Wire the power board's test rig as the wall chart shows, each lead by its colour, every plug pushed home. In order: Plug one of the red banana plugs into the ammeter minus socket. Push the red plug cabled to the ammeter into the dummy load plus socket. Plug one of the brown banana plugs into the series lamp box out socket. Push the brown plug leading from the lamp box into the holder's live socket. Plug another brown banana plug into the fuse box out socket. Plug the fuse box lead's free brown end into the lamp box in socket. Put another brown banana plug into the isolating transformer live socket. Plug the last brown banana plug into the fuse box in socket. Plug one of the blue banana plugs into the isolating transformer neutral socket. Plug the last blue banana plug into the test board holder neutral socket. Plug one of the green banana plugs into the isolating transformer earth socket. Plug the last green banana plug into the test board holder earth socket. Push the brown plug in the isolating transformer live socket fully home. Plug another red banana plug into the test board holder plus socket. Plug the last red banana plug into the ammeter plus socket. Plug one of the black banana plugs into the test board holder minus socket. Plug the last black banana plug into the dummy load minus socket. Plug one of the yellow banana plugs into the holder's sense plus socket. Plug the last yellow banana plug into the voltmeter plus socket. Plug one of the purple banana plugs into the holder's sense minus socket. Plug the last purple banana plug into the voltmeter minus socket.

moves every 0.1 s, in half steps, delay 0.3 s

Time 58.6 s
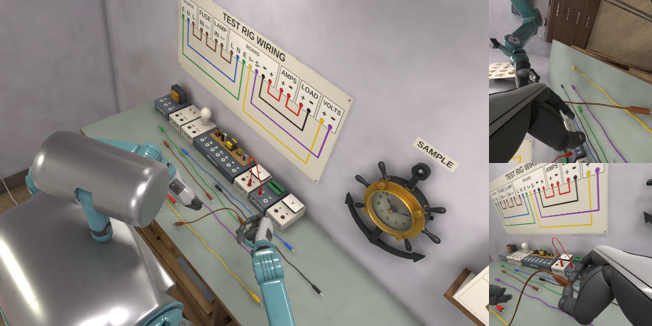C547 R529734412444561556567494574001t518534606i519556608m506545564e553725297 L492748436542583537434500575016t515475625i515431625m506457574e391721457

R500458510503504503500
R499470504
R500482502
hold
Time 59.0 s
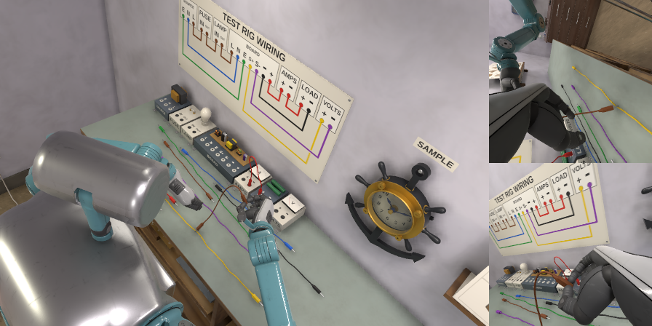C547 R529723422445551566575495566001t518534606i519556608m506545564e552728307 L492748436542583536434500575016t515475625i515431625m506457574e391721457

hold
hold
hold
hold
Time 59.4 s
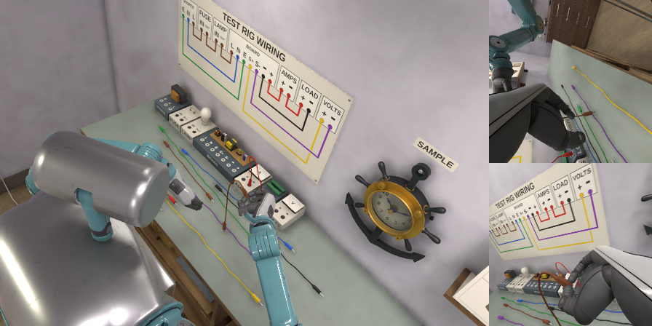C547 R529718422445550567575495566001t518534606i519556608m506545564e553727309 L492748436542583536434500575016t515475625i515431625m506457574e391721457

hold
L514512495499500498500t500497500i500501500
L533524492498500493500t500491498i501507499m500500499
L557540485495500488500t500498500i500502500m500500501
